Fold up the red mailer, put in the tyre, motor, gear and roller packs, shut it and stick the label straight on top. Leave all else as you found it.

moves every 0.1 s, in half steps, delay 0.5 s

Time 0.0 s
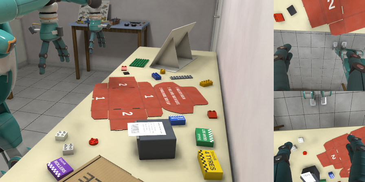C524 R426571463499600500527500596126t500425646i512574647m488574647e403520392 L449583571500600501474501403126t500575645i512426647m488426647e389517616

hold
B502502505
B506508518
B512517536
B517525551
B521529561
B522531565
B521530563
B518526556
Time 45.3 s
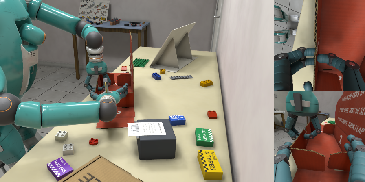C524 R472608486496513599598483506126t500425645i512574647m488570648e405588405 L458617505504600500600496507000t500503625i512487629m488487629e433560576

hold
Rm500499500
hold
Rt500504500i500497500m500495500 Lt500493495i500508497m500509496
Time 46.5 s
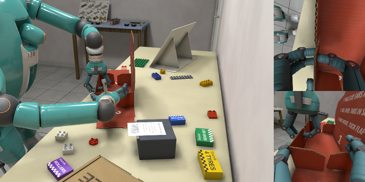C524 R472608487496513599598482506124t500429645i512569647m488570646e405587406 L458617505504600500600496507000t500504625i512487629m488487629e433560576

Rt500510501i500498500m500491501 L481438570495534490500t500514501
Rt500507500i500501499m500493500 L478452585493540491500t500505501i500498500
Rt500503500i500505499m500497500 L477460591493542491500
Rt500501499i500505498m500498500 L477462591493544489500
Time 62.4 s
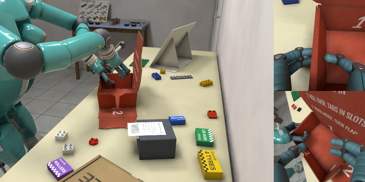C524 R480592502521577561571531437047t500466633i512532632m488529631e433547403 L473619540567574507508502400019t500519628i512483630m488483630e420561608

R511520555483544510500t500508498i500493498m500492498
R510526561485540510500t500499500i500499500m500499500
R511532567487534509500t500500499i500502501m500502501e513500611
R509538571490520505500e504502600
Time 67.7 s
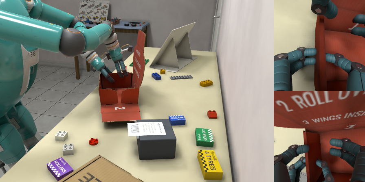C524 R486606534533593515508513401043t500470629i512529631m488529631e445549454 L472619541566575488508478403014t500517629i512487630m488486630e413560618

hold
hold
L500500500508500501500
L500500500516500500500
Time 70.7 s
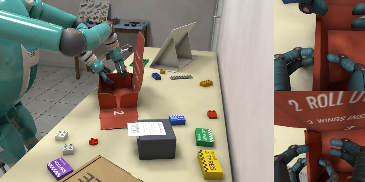C524 R486606534533593515508513401043t500470629i512529631m488529631e446549454 L472620541567574506508501400028t500525630i512480631m488480631e420561609

hold
Li500504500m500505499
Lt500499500i500505500m500506500
Li500505500
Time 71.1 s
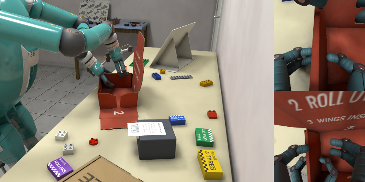C524 R486606534533593515508513401043t500470629i512529631m488529631e445549454 L472622541566575507507503400027t500523630i512480631m488480631e421559608

Li500505500m500505500
Li500500499m500506500
Lt500494497i500504498m500504497
Lt500488494i500508495m500508495
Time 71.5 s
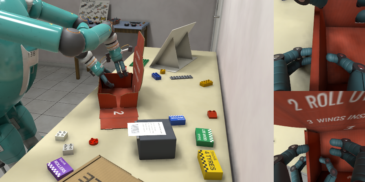C524 R486606534533593515508513401043t500470629i512529631m488529631e445549454 L472622541566575507507502400025t500523630i512481631m488481631e421559608

Lt500484491i500512493m500511492
Li500511494
Lt500484491i500513494m500513493
Lt500485492
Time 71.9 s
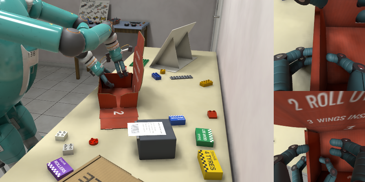C524 R486606534533593515508513401043t500470629i512529631m488529631e445549454 L472622541566575507508503400021t500523630i512484631m488486632e421559608

Lm500513493
Li500513494m500513493
hold
hold
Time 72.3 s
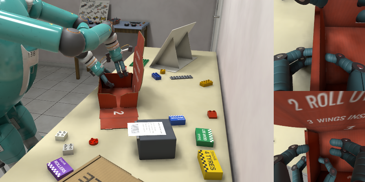C524 R486606534533593515508513401043t500470629i512529631m488529631e445549454 L472623541566575507507502400016t500519629i512486630m488487630e421559608

L500502502498500496500
L500498500494500497500
L502496500489500495500e495488515
L502496500485500495500e502474516
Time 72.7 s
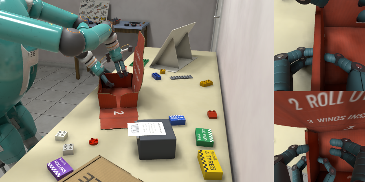C524 R486606534533593515508513401043t500470629i512529631m488529631e445549454 L472623541566575507508503400014t500518629i512486630m488487631e421559608

L500496500483502496500e509458513
L500498500484502498500e515450509
L500498500t500485492i500511495m500515493
hold
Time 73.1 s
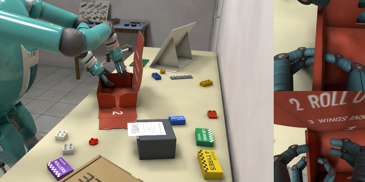C524 R486606534533593515508513401043t500470629i512529631m488529631e445549454 L472622541566575505508499400012t500517629i512488630m488488630e421558609

hold
Lt500487492i500511495m500514492
hold
hold
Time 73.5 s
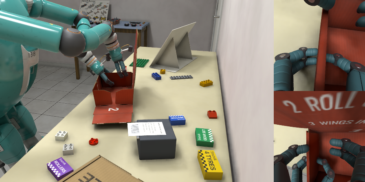C524 R486606534533593515508513401043t500470629i512529631m488529631e446549454 L472622541568573496507488401007t500514628i512491629m488490630e423550611

L500502500506498501500
L500502500514498503500
L500502500520500502500e521492470
L500504500520502502500
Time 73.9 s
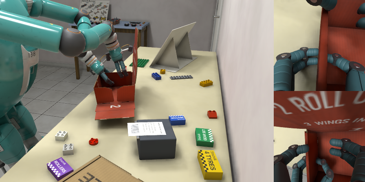C524 R486606534533593515508513401043t500470629i512529631m488529631e446549454 L472622541568574496507488401004t500513628i512492629m488492630e423550611

L498502500514500501500
hold
hold
L500502500
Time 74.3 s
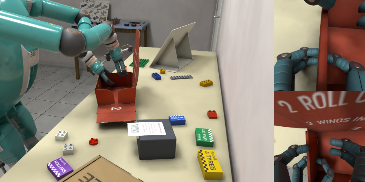C524 R486606534533593515508513401043t500470629i512529631m488529631e445549454 L472622541567574504508498400004t500513629i512492630m488492630e426549607

R500502498
R501510494 L500504500
R501518488
R501520490 L500504500
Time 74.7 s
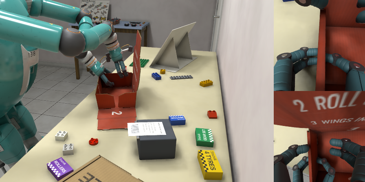C524 R486606534533593515508513401043t500470629i512529631m488529631e445549454 L472622541566575508508503400004t500513629i512492630m488492630e427549605

R499522494 L500504500
R499524494t500500501
R499526490
R499526490t500500503
Rt500500504
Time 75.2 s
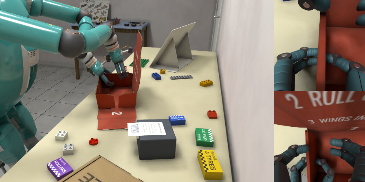C524 R486608533534593516508514401043t500470629i512529631m488529631e445551452 L472622541566575508508503400004t500513629i512492630m488492630e427549605

Rt500501505
hold
R497524490t500501506 L500504500
R499528488 L500506500
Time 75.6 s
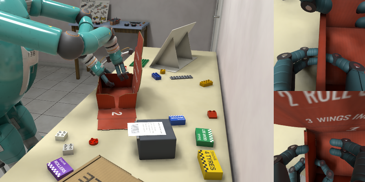C524 R487609532534592517508516402044t500469627i512529631m488529631e445552451 L472622541565575508508503400004t500513629i512492630m488493630e427549605

R499532486t500501506 L500508500
R498538484 L500510498
R500540482 L500512498
R500542482t500502506 L500516498
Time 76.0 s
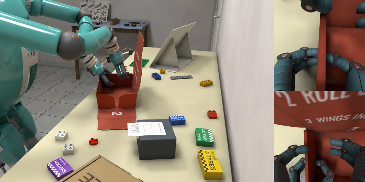C524 R487609532534592518508517402043t500469627i512529631m488529631e445552451 L472623541565576508508503400004t500513629i512492630m488493630e427549605

L500518498
Rt500503506
Rt500504506
hold
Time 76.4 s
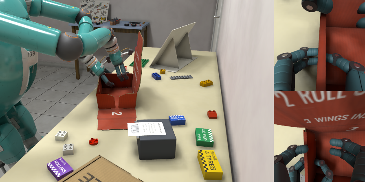C524 R487609532534592520508518402045t500468628i512529631m488529631e444552450 L472623541565576507508503400004t500513629i512492630m488492630e427549605

Rt500505506
L500518496
Rt500505506
R501538486t500505506 L500516498t500490494i500508496m500509495
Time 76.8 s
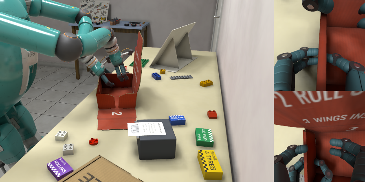C524 R487609532534592520508519402045t500467629i512529631m488529631e444553449 L472623541565576507508503400004t500513629i512492630m488492630e427549605

R499514488t500505506 L500508498t500496498i500503498m500503498
R499488486t500506505e509478505 L498502500t500501500i500499500m500499500
R490468461 L500500500t500502500i500498500m500498500
R481446433t500500498e500482436 L500500500t500503500i500497500m500497500
R479458410496500502500t500497496e488502419 Lt500504500i500496500m500496500
R484480401494500505500t500496495e484502415 Lt500509500i500489500m500489500
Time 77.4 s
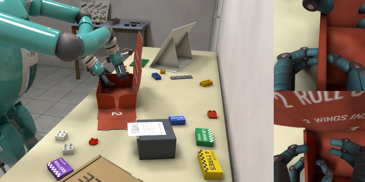C524 R486609532534592520508518402044t500468630i512529631m488529631e445552449 L472623541565576507508503400004t500513629i512492630m488492630e427549605

R490494398495500507500e484496413
R492498398495498507500e480490414 Lt500503500
R492502398495498507500e474490416
R492500396495500507500e470486417 Lt500498500
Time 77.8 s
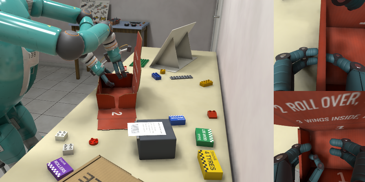C524 R483601521534593516508514401039t500473634i512529631m488529631e445550437 L472622541566575508508503400010t500516629i512490630m488490631e427549605

R492500398495500509500e466484421
R492502398495500509500e462484423
R498506398495500509500e461482427
R500518398495498513500
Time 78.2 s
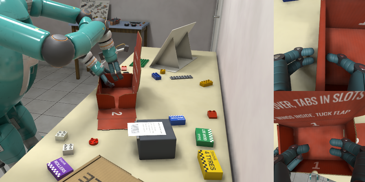C524 R481598496530595512508510401043t500470629i512529631m488529631e440548418 L472622541566574508508504400026t500523629i512480630m488480631e427549605

R508526401498498516500
R517536406498498520500
R521544408496498522500
R520542416498500522500
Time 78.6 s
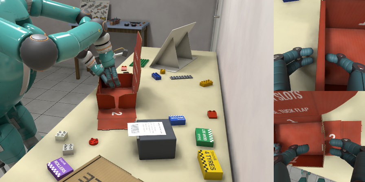C524 R479597476526596510508508401043t500470629i512529631m488529631e433544401 L472622541566574508508504400025t500522629i512479630m488479631e427549605

R511528449499500514500
R502512482
hold
R500502500
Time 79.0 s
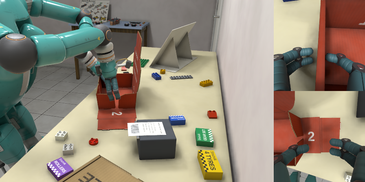C524 R481603455513599508508507401043t500470629i512529631m488529631e426543393 L472622541566574508508504400025t500522629i512479630m488479631e427549605

R500504500 L500498498500500502500
R500516500 L495464492496502518500
R498526500 L494424484491504535500
R498530498500502500500 L505410469490502545500
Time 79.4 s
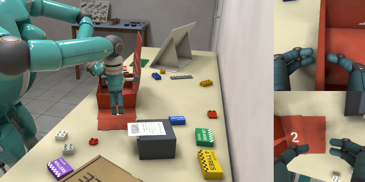C524 R483608446505600508508507401043t500470629i512529631m488529631e425544392 L472622541566575508508504400025t500522629i512479630m488479631e427549605

R498534498 L517424452493502551500
R498536498 L525452427495502549500
R500532498 L526486413496500541500e541486408
R498532498 L517532430499500528500
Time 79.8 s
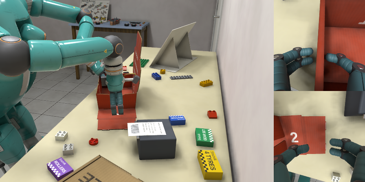C524 R483610446505600507508507401043t500470629i512529631m488529631e425545392 L471617540559580506507502400025t500522629i512479630m488479631e429541606

R498532498500502500500 L510568457500500516500
R496532500e500508504 L502594484499500508500
R498530500 L502596496
R500530500 L500578500
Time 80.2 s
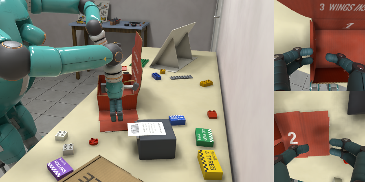C524 R483616445505600507507507400043t500470629i512529631m488529631e424548393 L475604528528596502506500400026t500522629i512479630m488479631e436532594

R498532502 L498554500
R500520502 L500524500
L498516500
hold
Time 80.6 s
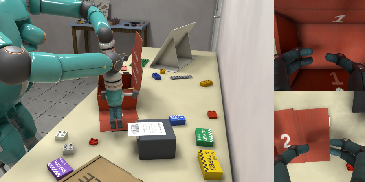C524 R482623445505600507506507400043t500470629i512529631m488529631e424550393 L477621520517598501506500400026t500522629i512479630m488479631e437542584

Rm500500502 Lm500500503
R498508504500500500500 Lm500498503
R497508514m500501503 L498518502t500498499i500502499m500500502
R498506524 L498522502t500496499i500503499m500501502
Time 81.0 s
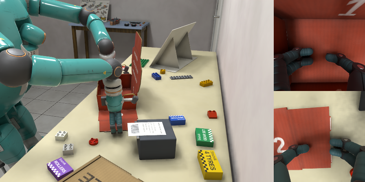C524 R482627445505600507506507400043t500470629i512529630m488529629e424552394 L477627520518598501506500400025t500521629i512479630m488479628e437545583

R497508528 L498522502i500504499m500502502
R497508528504500502500
R496502524516500502500i500495499m500494502 Lt500498500
R498496520530498503500i500492499m500491502
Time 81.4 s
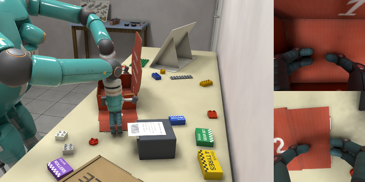C524 R482627446506600506506505400045t500470629i512531631m488532630e424552395 L477627520518598502506501400024t500521628i512480630m488479627e437545583

R498494516540498502500i500490498m500487501 Lt500499501
R498490516542500502500i500488497m500485500 Lt500500501i500499500
R498488516536500502500i500486497m500484500 Lt500501502
R498484520526498501500i500485496m500482498 Lt500502502i500499501m500501504
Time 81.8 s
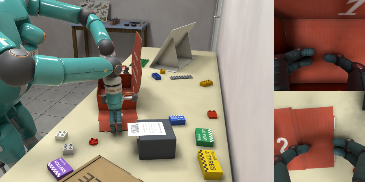C524 R482626448505600508505508400051t500470629i512537632m488538631e425552395 L477627520517598502505501400020t500518627i512483629m488478626e437546582

R498476524518498500500i500484495m500481497 Li500499501
R499468528510500499500i500483495m500480496
R498464536502500500500i500483494m500479495 Li500499500
R496460547498500500500i500483494m500478495 Lt500503502
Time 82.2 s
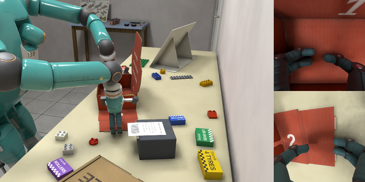C524 R482624447503595532505531405051t500470629i512537632m488538633e419554390 L477627520517598502505501400020t500517627i512483629m488478626e437546583

R495462555492500501500i500500501m500475493 Lm500500504
R497468557486500499500i500507503m500473492
R500494518490500499500i500509503m500475493
R503524474496500500500i500509503e493496489 Lm500500504
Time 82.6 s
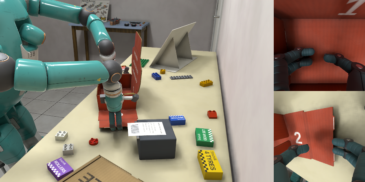C524 R482618448504593535505535407045t500470629i512525629m488539633e418551388 L477627520518598502505501400020t500517627i512482630m488478626e437546583

R505550451i500511504m500489497
R504558459i500504501m500498501
R502552482m500502503 Lm500500504
R502542504i500499500m500509504 Lt500501502
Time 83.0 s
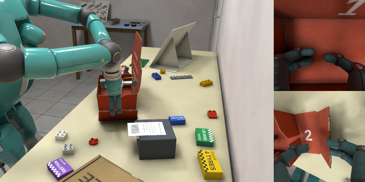C524 R481610454504597526506525403035t500469629i512521627m488522628e422548391 L477627520518598502505501400021t500518627i512481630m488479626e437546583

R500524522504500500500m500514504
R498504536508500499500m500514503
R500486540506500499500
R499476536504500502500
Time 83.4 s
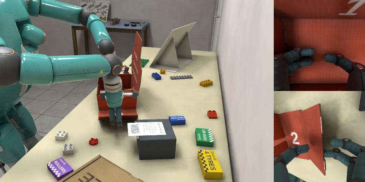C524 R482621446503597526506526404035t500470629i512530631m488513626e420551389 L477627520518598502506501400021t500518627i512481630m488479626e437546583

R500464524504502498500
R500456516501504494500m500501500
R500448520499504490500
R501444528497504486500
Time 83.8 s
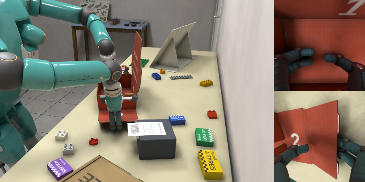C524 R481623452504596529506529405042t500470629i512530631m488527630e421553391 L477627520518598502505501400021t500518627i512481630m488479626e437546583

R499446536497504486500
R500454538497504488500
R500464538499502492500 Lt500502502
R499476536499500494500m500499500e515488513
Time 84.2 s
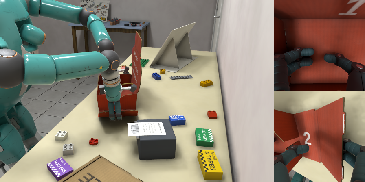C524 R481613457509595530505530405043t500469629i512530631m488530631e421550390 L477627520518598502505501400021t500518627i512481630m488479626e437546583

R499482532498500496500
R501488526498502496500
R500492520498502496500m500498500
R500492518500502496500
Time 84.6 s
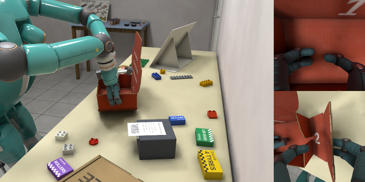C524 R481602466519594528505527404044t500469629i512530631m488531631e423547391 L477627520518598502505501400021t500518627i512481630m488479626e437546583

R500490524500500496500
R501486530500500496500m500497499
R500482542503502494500m500496499
R497480557505502491500
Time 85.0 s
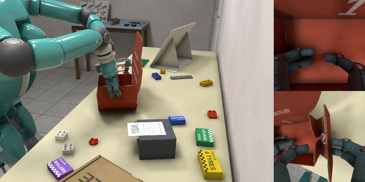C524 R481600471522594526505526403044t500469629i512530631m488531631e426545394 L477627520518598502505501400021t500518627i512481630m488479626e437546583

R496482567509502493500
R498484560513502493500m500497499
R502482504518502496500
R506482439518502500500
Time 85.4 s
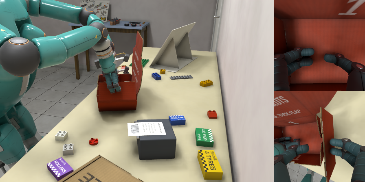C524 R480596479527593527506527404044t500470629i512530631m488530631e429546397 L477627520518598502505501400021t500518627i512481630m488479626e437546583

R509492407514500503500e440476421
R509502403508498503500e439472432
R509506403510500501500m500499500e436476438
R509508403514502499500m500501500
